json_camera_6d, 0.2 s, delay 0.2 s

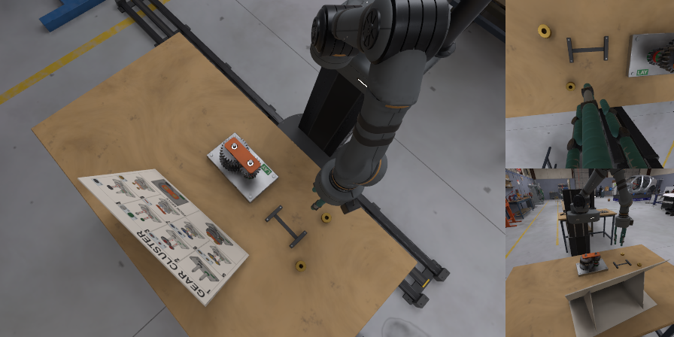R 192 85 840, -4 32 95, -99 -14 1, 44. Base. Camera 953, 3 -33 -94
{"arm": {"position": [0.192, 0.085, 0.840], "rotation": [-0.140, 0.937, -0.320, -0.989, -0.145, 0.009], "gripper": 0.044}, "base": [0.000, 0.000, 0.000]}

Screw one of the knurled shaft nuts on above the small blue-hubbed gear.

{"arm": {"position": [0.234, 0.132, 0.886], "rotation": [-0.114, 0.938, -0.326, -0.993, -0.118, 0.006], "gripper": 0.044}, "base": [0.000, 0.000, 0.000]}
